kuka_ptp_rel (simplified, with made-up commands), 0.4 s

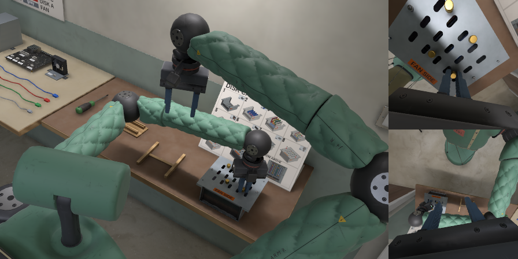R joints 150 31 -96 112 -34 95 -128, 430 -4 482, 0 0 -100, -47 88 0, 54. L joints 93 14 -82 101 94 -98 -54, 669 -158 95, 0 0 -100, 61 -79 0, 13. Torso joints 505. Base. Camera -243 -410 1034, 70 37 -61, 55 -82 13

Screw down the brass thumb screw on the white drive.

R: PTP_REL {A1 0.00, A2 0.01, A3 -0.01, A4 0.08, A5 -0.01, A6 -0.06, A7 0.03}
L: PTP_REL {A1 -0.93, A2 -0.13, A3 0.98, A4 0.05, A5 -0.67, A6 -1.16, A7 -47.66}
L: GRIP(0.0)
